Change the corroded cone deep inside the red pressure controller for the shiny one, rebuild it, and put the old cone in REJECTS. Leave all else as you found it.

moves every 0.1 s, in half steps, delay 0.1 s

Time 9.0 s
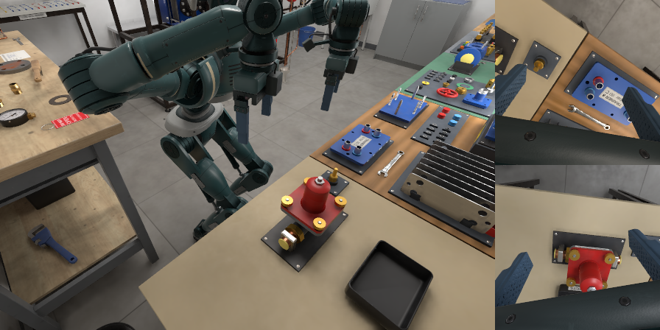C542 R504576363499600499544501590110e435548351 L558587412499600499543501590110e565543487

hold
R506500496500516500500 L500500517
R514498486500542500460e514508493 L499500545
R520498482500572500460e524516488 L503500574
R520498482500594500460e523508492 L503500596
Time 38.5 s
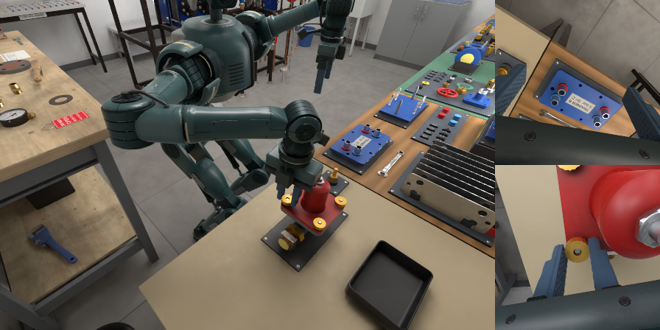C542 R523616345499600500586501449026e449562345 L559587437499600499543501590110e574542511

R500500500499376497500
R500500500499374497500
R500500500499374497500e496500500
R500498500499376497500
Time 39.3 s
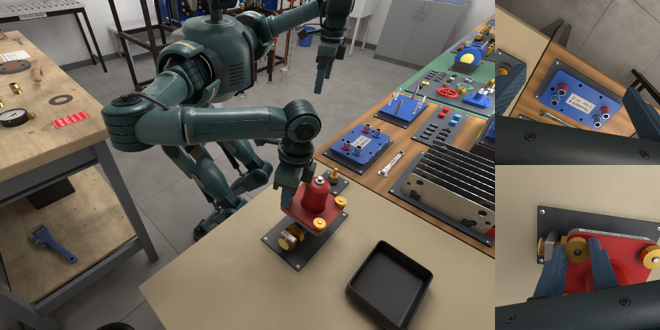C542 R523616345500600500531500595026e448563345 L559587437499600500543501590110e574542511

hold
hold
R500496500500506500500
R498478499500530500500
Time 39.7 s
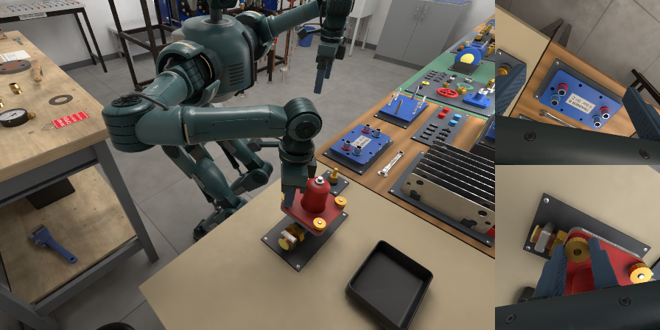C542 R523615345500600500510500599026e449564345 L559587437499600500543501590110e574542511

R496462494500558500500e497484503
R485472479500584500500e486490503
R470492462500602500500e473506502
R462516455500610500500e467516502
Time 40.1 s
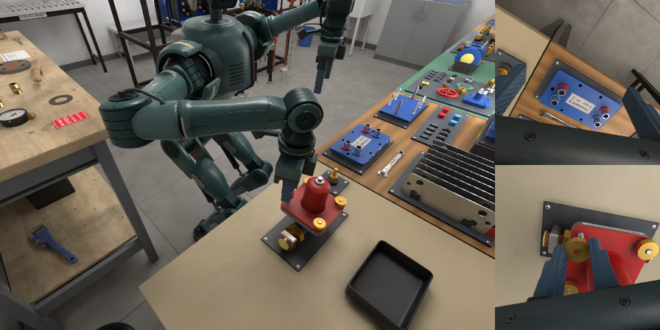C542 R522609343500600500546500589026e447562345 L559587437499600499543501590110e574542511

R464530456500610500500
R465536458500612500500
R464542460500612500500
R466544461500612500500
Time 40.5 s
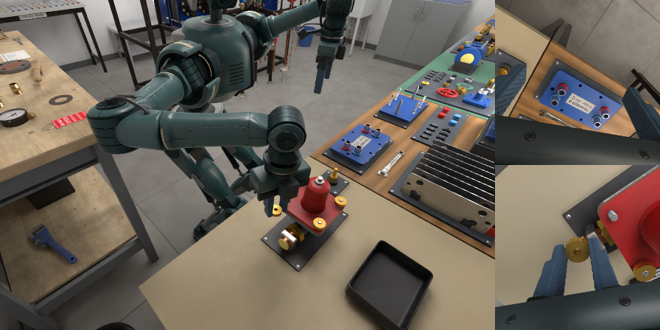C542 R514614334500600500596500530026e441566346 L559587437499600499543501590110e574542511

R470546462500610500500
R471548465500612500500
R472552467500614500500
R476554473501612498500
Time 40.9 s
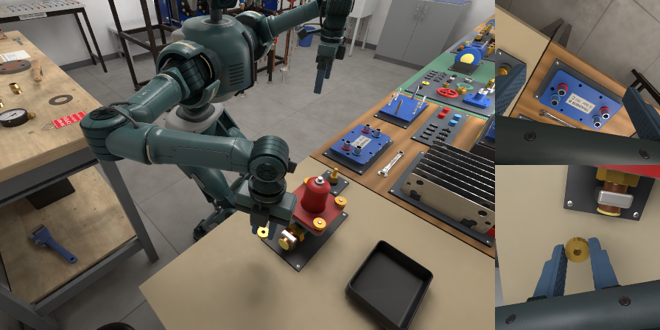C542 R508624326500600500587500451026e436570346 L559587437499600499543501590110e574542511

R481558477501612498500
R486558486500612500500e497504503
R492552493500608500500e502500501
R499538497500592500500e504500500
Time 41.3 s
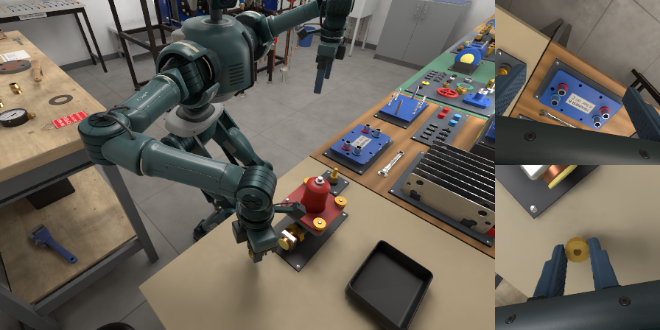C542 R504636322500600500525500403025e433573347 L559587437499600500543501590110e574542511

R500526500500570500500e504500500
R500512500500538500500
R500508500500514500500
hold
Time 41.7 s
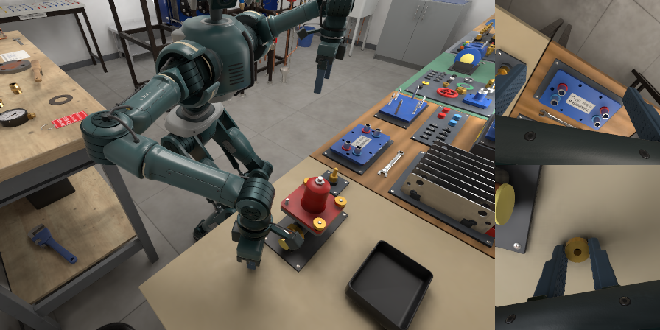C542 R503642321500600500474500403025e434572347 L559587438499600499543501590110e574542511

hold
R500508500500500500513
hold
hold
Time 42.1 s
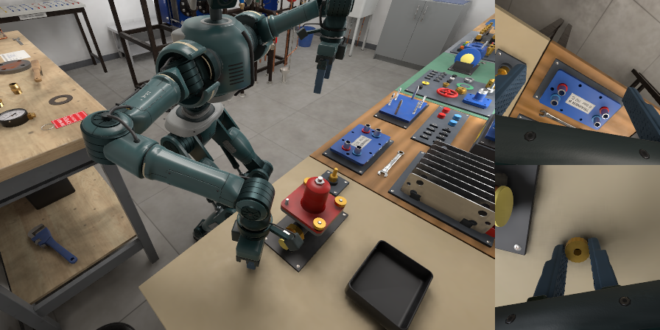C542 R503642321500600500473500404026e434572347 L559587438499600499543501590110e574542511

hold
R500492500500502500500
R500474500500520500500
R502448501501540498495
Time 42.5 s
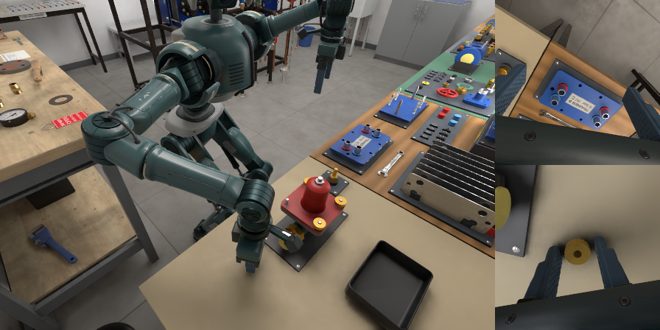C542 R503642321500600500472500404038e434573347 L559587437499600500543501590110e574542511

R504422501501560498500
R507404503502574501500
R519398507502580501500
R530400512500580500500
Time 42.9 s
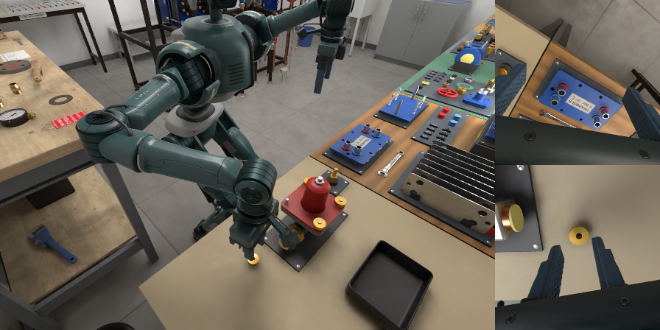C542 R504625322500600500432500427033e434570347 L559587437499600500543501590110e574542511

R544410520500580500500e539462494
R556416527502580501500
R567426531502580501500
R575436534502582501500
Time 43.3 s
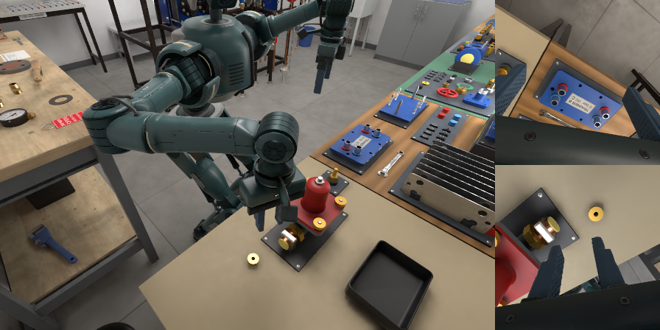C542 R512608325501600500405500469033e441564346 L559587437499600500543501590110e574542511

R582446537502580501500
R585454540502580501500e580450510
R591464542500582500500
R591474541500582500500
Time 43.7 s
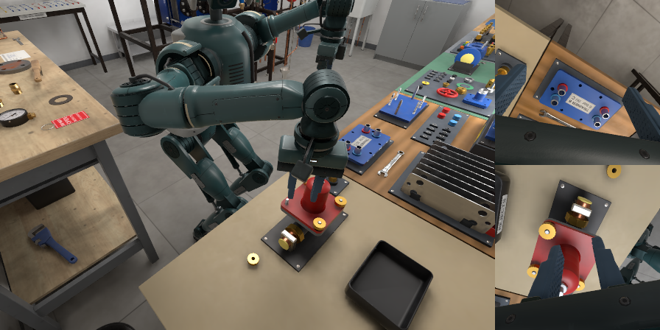C542 R529596333500600500403500526033e457555346 L559587437499600500543501590110e574542511

R593494541500582500500
R588518539500580500500
R568552534501580498500
R547576523501578498500
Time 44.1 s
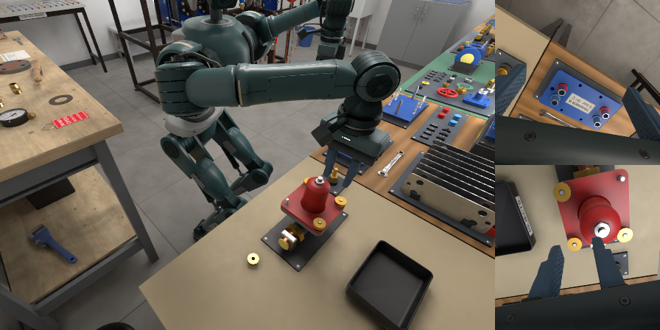C542 R548594342499600500434500575033e475549351 L559587437499600500543501590110e574542511

R523574511501570498500
R509558504500558500500e509510499
R502532501500534500500
hold
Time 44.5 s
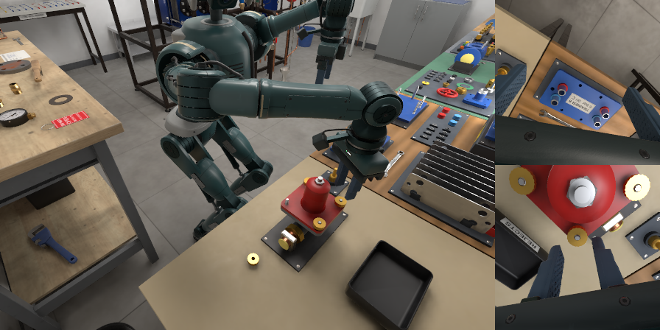C542 R555608345500600500478500598033e480552352 L559587437499600500543501590110e574542511

hold
R498500499
R500502500
R501514498
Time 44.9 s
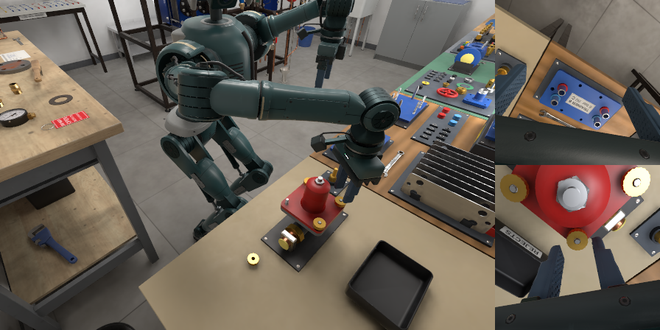C542 R555609345500600500483500599033e480552351 L559587437499600500543501590110e574542511

R503528499501500498500
R501534498
R500530500
R500520500
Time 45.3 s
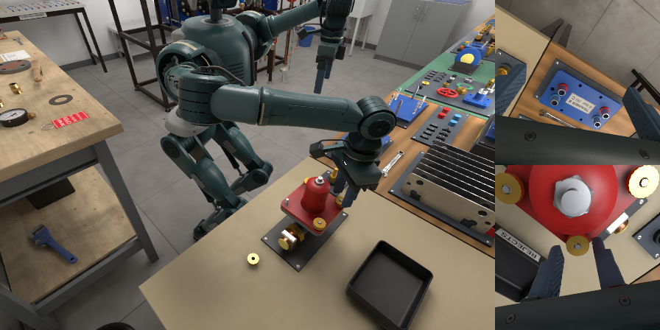C542 R555614345500600500483500599033e480554351 L559587437499600500543501590110e574542511

R500512500500500500467
hold
hold
hold
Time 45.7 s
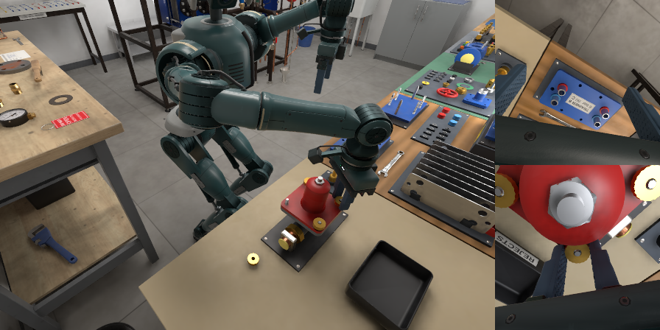C542 R555617345501600500483500599026e480555351 L559587437499600499543501590110e574542511

R500500500500492500500
R500500500500454500500
R500500500498410499500
R500500500498386499500
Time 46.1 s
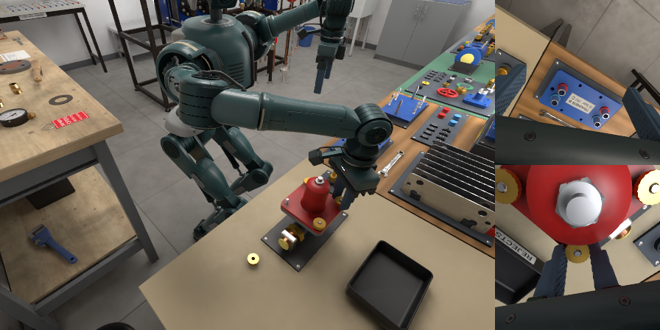C542 R555617345501600500471500596026e480556350 L559587437499600500543501590110e574542511

R500500500498382499500
R500500500496382499500e498504499
R500500500497382497500
R500500500499380497500
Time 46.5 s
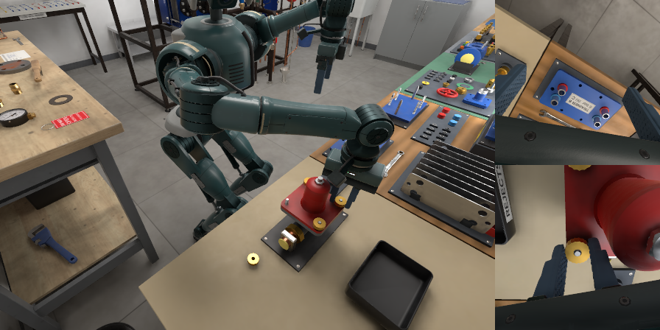C542 R555617345500600501410500543026e481558350 L559587437499600500543501590110e574542511

R500500500499382497500
R500500500499382497500
R500500500499382497500e496502499
R500500500499380497500
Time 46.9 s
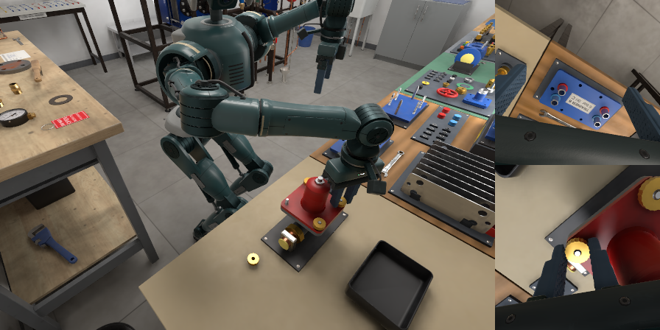C542 R555617345500600500408500461026e480559350 L559587437499600499543501590110e574542511

R500500500499380497500
R500500500498380499500
R498500499498382499500
R498500499498382499500e496502499
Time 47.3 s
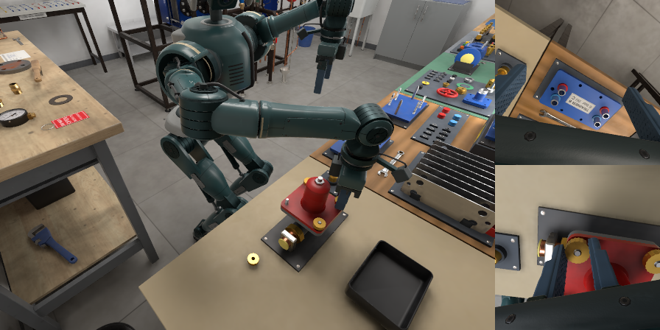C542 R555617345500600501470501405026e480561349 L559587437499600500543501590110e574542511

R498500499498382499500
R498500499496380499500
R498500499496382499500
R498500499496380499500
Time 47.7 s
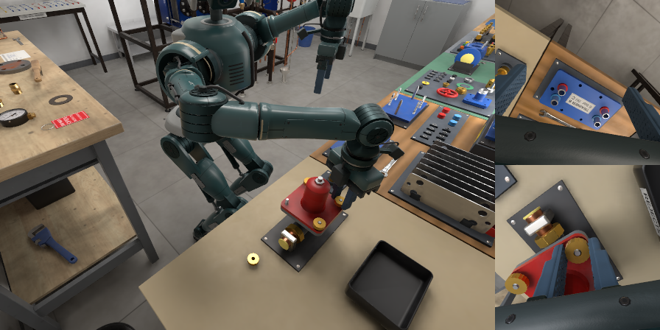C542 R555617345501600501551501414026e480562349 L559587437499600500543501590110e574542511

R498500499498380499500e500500500
R498500499498382499500
R499500497496380499500
R501500498496380499500
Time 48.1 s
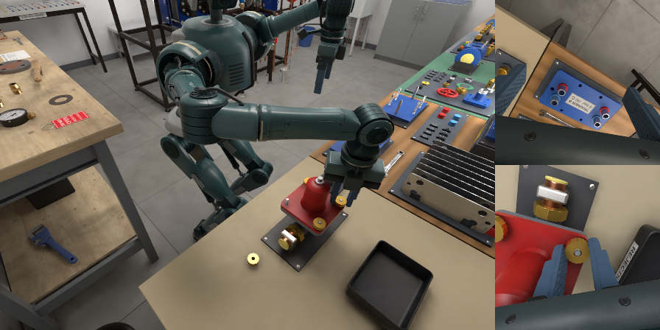C542 R555617345500600501598500482026e480562349 L559587437499600500543501590110e574542511

R501500498499382497500
R501500498499382497500
R501500498499380497500e498498499
R501500498499382497500
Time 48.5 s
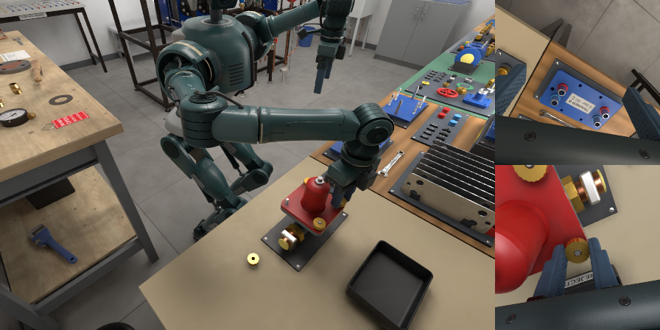C542 R555617345500600501578500562026e480564349 L559587437499600499543501590110e574542511

R501500498498388499500
R501500498498428499500
hold
hold
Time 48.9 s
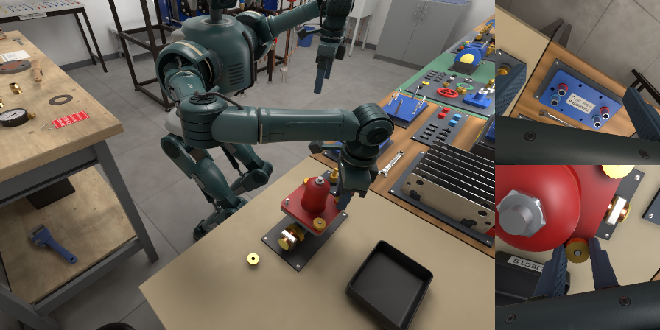C542 R555617345500600501517499598026e480564349 L559587437499600500543501590110e574542511

hold
R500500500498500499510
R500500500498500499508
hold
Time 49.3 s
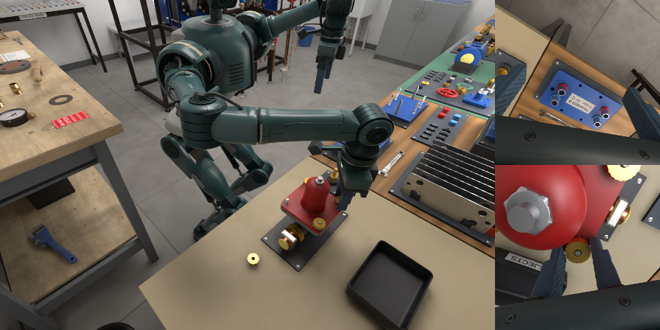C542 R555617345500600501515499599033e480564349 L559587437499600500543501590110e574542511

hold
R500500500500528500500
R501500498502574501500
R501500498502610501500
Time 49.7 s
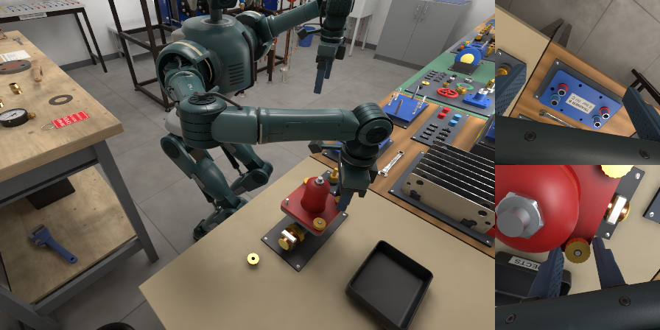C542 R555617345500600500529500596034e480564349 L559587437499600500543501590110e574542511

R500500500502624501500e497492501
R499500502502624501500
R499498502502626501500
R500500500502624501500
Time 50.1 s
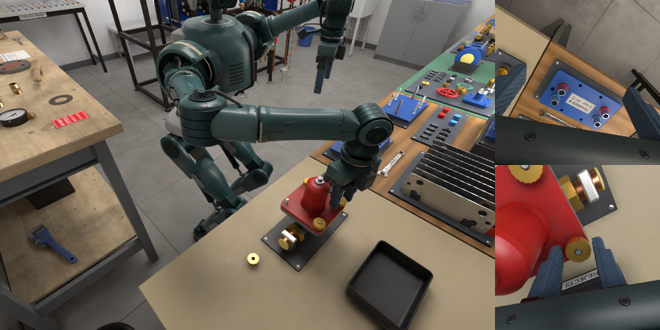C542 R555617345500600500592499539034e480563349 L559587437499600500543501590110e574542511

R500500500502626501500
R500500500502626501500e499490502
R500500500502624501500
R502500501500626500500
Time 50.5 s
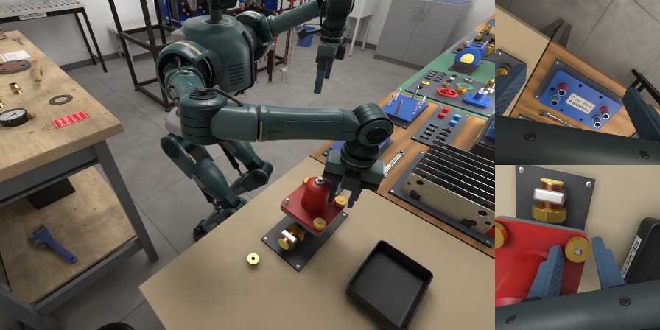C542 R555617345500600501588500452034e480562349 L559587437499600500543501590110e574542511

R500500500502626501500
R500500500502624501500
R500500500502624501500e499490502
R500500500502626501500
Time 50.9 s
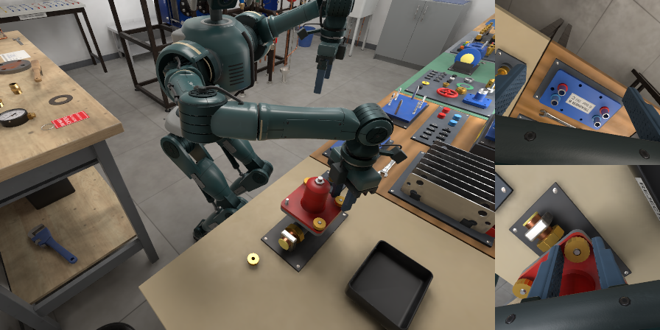C542 R555617345500600501518500402034e480562349 L559587437499600500543501590110e574542511

R500500500502626501500
R498500499502626501500
R500500500502624501500e501490503
R500500500502624501500
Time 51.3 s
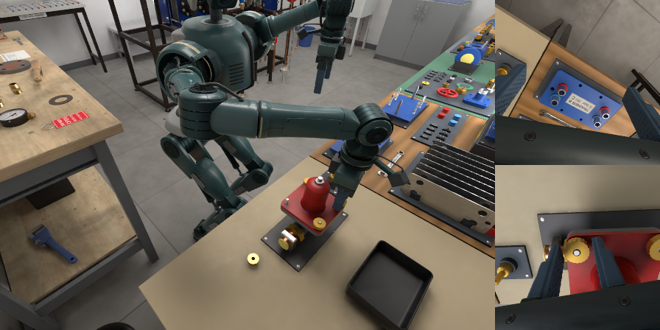C542 R555617345501600501434501425034e480560349 L559587437499600500543501590110e574542511

R500500500502626501500
R500500500502626501500
R500500500502624501500
R500500500502600501466e503486503
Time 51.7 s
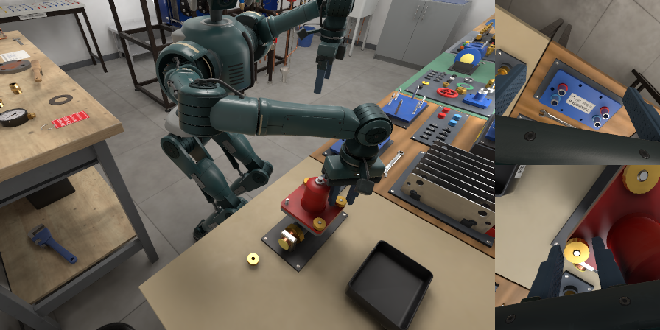C542 R555617345501600501400501505034e480559350 L559587437499600500543501590110e574542511

R500500500499552502500
hold
R500500500500500500500
hold
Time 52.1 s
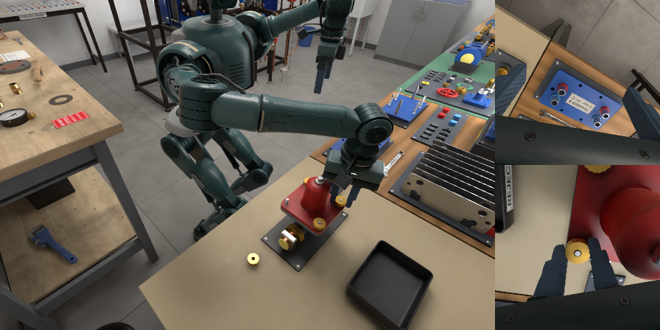C542 R555617345500600500408500538025e480557350 L559587437499600500543501590110e574542511

hold
R500500500500474500500
R500500500500426500500
R500500500498388499500
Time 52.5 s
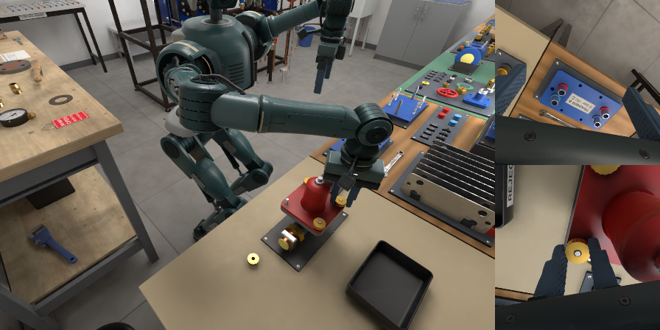C542 R555617345501600500403500525025e480557350 L559587437499600500543501590110e574542511

R500500500498376499500
R500500500498376499500
R500500500498374499500
R498500499499376497500
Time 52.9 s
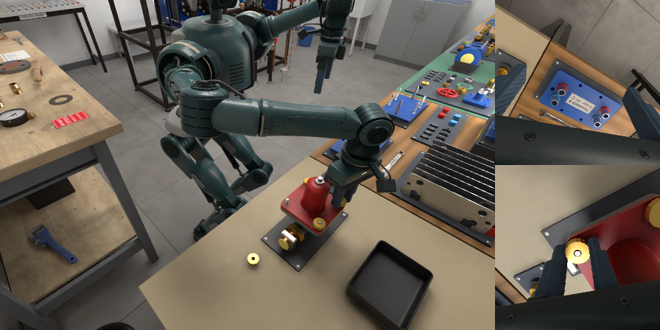C542 R555617345500600500419500442025e480559350 L559587437499600500543501590110e574542511

R498500499499374497500e494502498
R498500499498374499500
R498500499498374499500
R498500499498374499500
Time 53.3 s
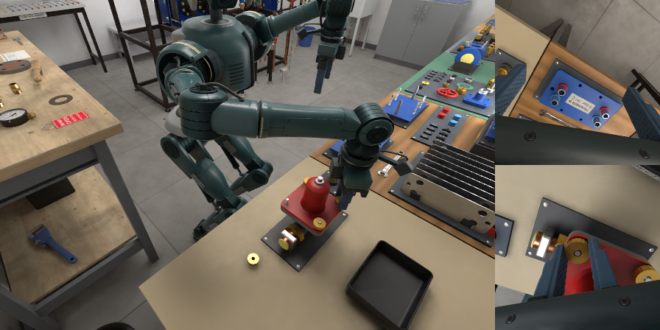C542 R555617345501600501495501400025e480560349 L559587437499600500543501590110e574542511

R498500499498374499500
R498500499496374499500e498500499
R499500497496376499500
R499500497496376499500
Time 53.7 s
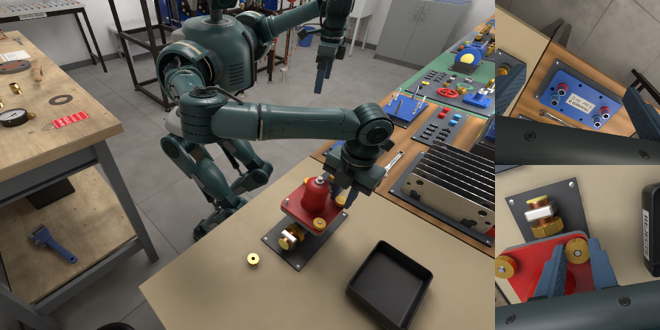C542 R555617345501600501575500434025e480562349 L559587437499600500543501590110e574542511

R499500497496374499500
R499500497496374499500
R499498497496376499500
R499498497497374497500e496498499
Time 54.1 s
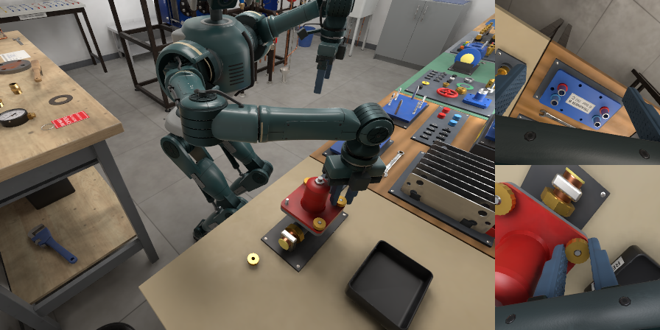C542 R555617345500600501598500518025e480563349 L559587437499600500543501590110e574542511

R501498498499374497500
R501498498499374497500
R501498498497374497500
R501498498497400497500
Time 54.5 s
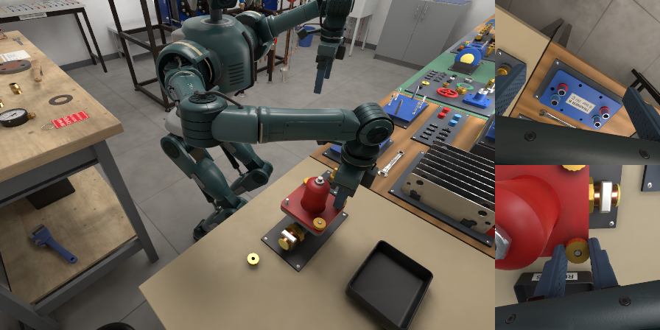C542 R555617345500600501537499593025e480564349 L559587437499600500543501590110e574542511

R501498498498450499500
hold
hold
R501500498500500500510
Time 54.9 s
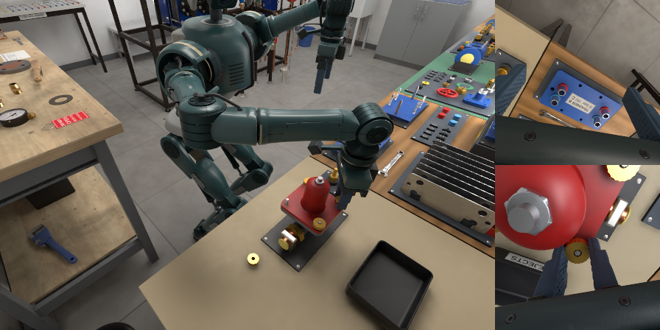C542 R555617345500600501515499599025e480565348 L559587437499600500543501590110e574542511

R501500498500500500508
hold
hold
R499500502500508500500
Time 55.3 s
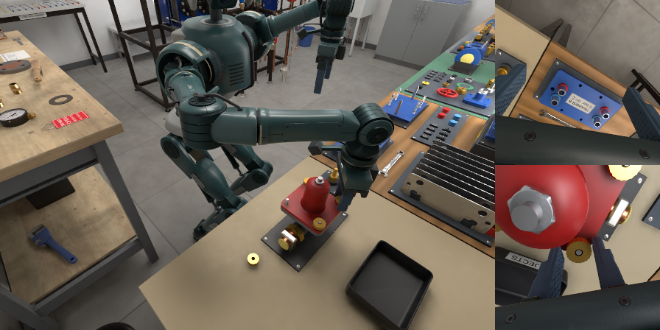C542 R555617344500600501515499599033e480565348 L559587437499600500543501590110e574542511

R500500500500550500500
R500500500500596500500e497490501
R500500500502622501500
R502498501502624501500
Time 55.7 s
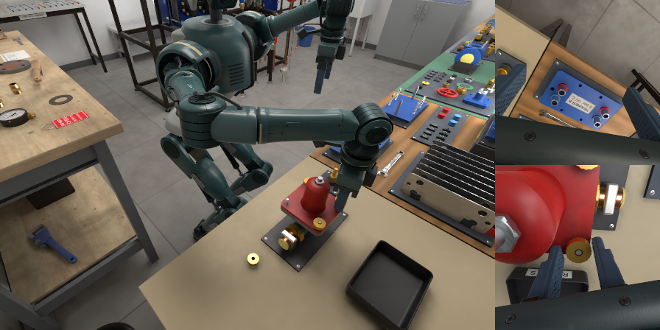C542 R555617344501600500557500582033e480564349 L559587437499600500543501590110e574542511

R500500500502626501500
R500500500502624501500
R500500500502626501500e499490502
R500500500502624501500
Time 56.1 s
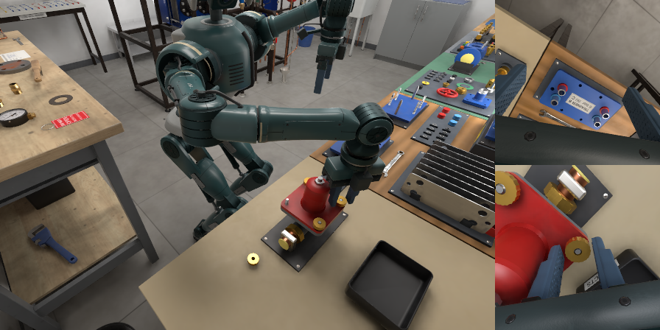C542 R555616345500600500600500506033e480563349 L559587437499600500543501590110e574542511

R500500500502624501500
R500500500502624501500
R500500500502626501500
R499500502502626501500e499490502
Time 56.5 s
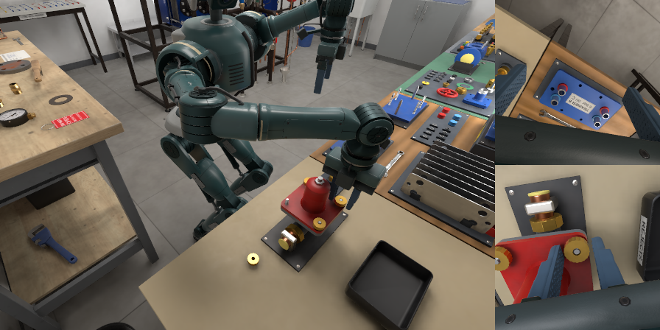C542 R555616344500600500568500426033e480562349 L559587437499600500543501590110e574542511

R500500500502626501500
R500498500500626500500
R500500500502626501500
R500500500502624501500
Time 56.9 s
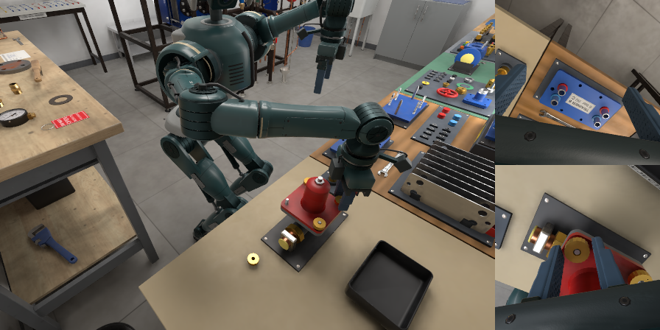C542 R555616345500600500484500401033e480560349 L559587437499600500543501590110e574542511

R500500500502626501500e501490503
R500500500502626501500
R500500500502624501500
R500500500502626501500
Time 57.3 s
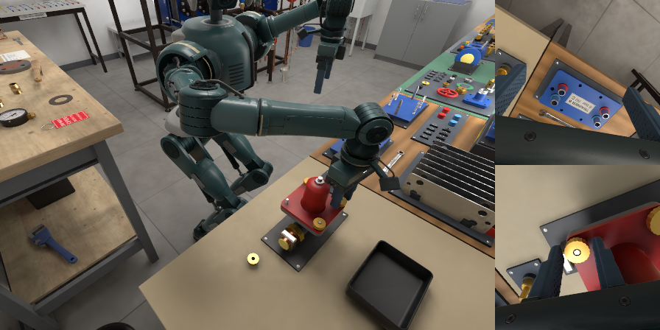C542 R555616345501600501413501451033e480559350 L559587437499600500543501590110e574542511

R500500500502626501500
R500500500502616501467e501488503
R500500500500576500500
hold
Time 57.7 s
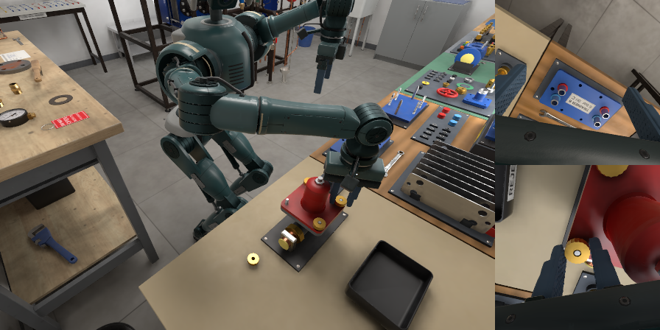C542 R555616345501600501405501533026e480558350 L559587437499600500543501590110e574542511

hold
R500500500500492500500
R500500500500450500500
R500500500498404499500
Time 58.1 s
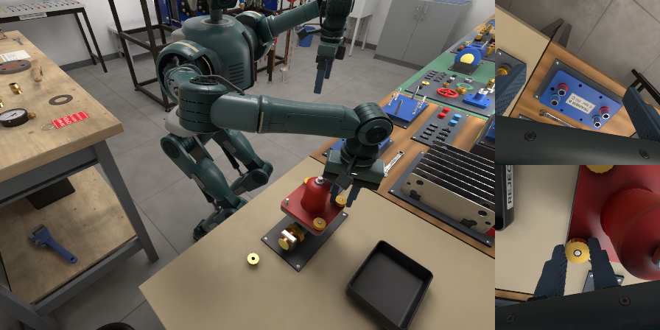C542 R555616345501600500406501533026e480557350 L559587437499600500543501590110e574542511

R500500500498380499500
R500500500498376499500
R500500500498376499500e498502499
R498500499498376499500
